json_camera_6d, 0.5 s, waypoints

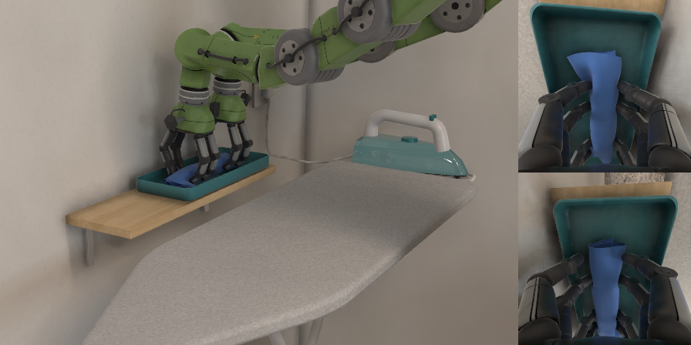R -84 -29 1883, -10 94 31, 86 24 -45, 54, tips 19 -37 146, 18 32 146, -18 26 148, -18 -25 148. L -146 0 1778, -10 94 31, -86 -24 44, 34, tips 19 25 146, 18 -25 147, -18 -26 148, -18 24 148. Base. Camera 510, 1 -96 -27
{"right": {"position": [-0.084, -0.029, 1.883], "rotation": [0.496, -0.227, 0.838, 0.863, 0.238, -0.446], "gripper": 0.054, "thumb": [0.019, -0.037, 0.146], "index": [0.018, 0.032, 0.146], "middle": [-0.018, 0.026, 0.148], "ring": [-0.018, -0.025, 0.148]}, "left": {"position": [-0.146, 0.000, 1.778], "rotation": [-0.495, 0.228, -0.839, -0.863, -0.238, 0.445], "gripper": 0.034, "thumb": [0.019, 0.025, 0.146], "index": [0.018, -0.025, 0.147], "middle": [-0.018, -0.026, 0.148], "ring": [-0.018, 0.024, 0.148]}, "base": [0.000, 0.000, 0.000]}

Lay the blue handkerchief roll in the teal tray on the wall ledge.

{"right": {"position": [-0.084, -0.029, 1.882], "rotation": [0.497, -0.232, 0.836, 0.864, 0.224, -0.452], "gripper": 0.057, "thumb": [0.019, -0.036, 0.146], "index": [0.018, 0.036, 0.146], "middle": [-0.018, 0.037, 0.146], "ring": [-0.018, -0.037, 0.146]}, "left": {"position": [-0.146, 0.001, 1.778], "rotation": [-0.495, 0.222, -0.840, -0.864, -0.230, 0.448], "gripper": 0.056, "thumb": [0.019, 0.036, 0.147], "index": [0.018, -0.036, 0.147], "middle": [-0.018, -0.038, 0.146], "ring": [-0.018, 0.039, 0.146]}, "base": [0.000, 0.000, 0.000]}
